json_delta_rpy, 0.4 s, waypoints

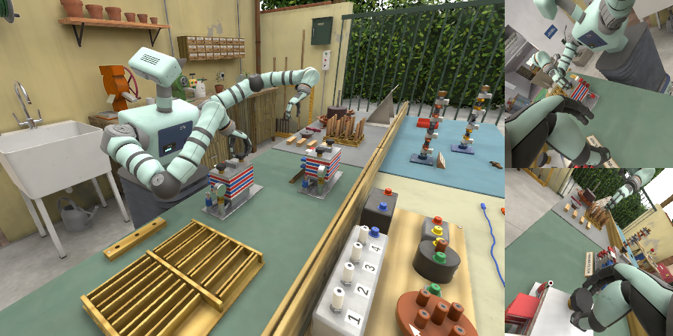R 452 51 179, 1 -1 -100, 44 90 -1, 37, tips 12 15 104, 21 65 105, 4 64 106. L 499 435 252, 0 0 -100, 26 97 0, 48, tips 13 -9 104, 20 -70 105, 5 -70 105. Base. Camera 989 -633 537, -52 74 -44, 83 56 -3

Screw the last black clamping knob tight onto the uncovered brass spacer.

{"right": {"position": {"x": -0.4, "y": 0.6, "z": 0.2}, "rotation": {"roll": 0.0, "pitch": 0.2, "yaw": 44.8}, "grip": 0.64, "thumb": {"thumb_x": 1.0, "thumb_y": -7.4, "thumb_z": -0.4}, "index": {"index_x": -0.7, "index_y": 5.4, "index_z": 0.5}, "middle": {"middle_x": 1.2, "middle_y": 6.5, "middle_z": -0.9}}, "left": {"position": {"x": 0.0, "y": -0.2, "z": 0.1}, "grip": 0.60, "thumb": {"thumb_x": -0.2, "thumb_y": 0.0, "thumb_z": 0.0}, "middle": {"middle_x": -0.5, "middle_y": -0.7, "middle_z": 0.0}}, "base": {"forward": 0.0, "left": 0.1, "turn_left": 0.0}}
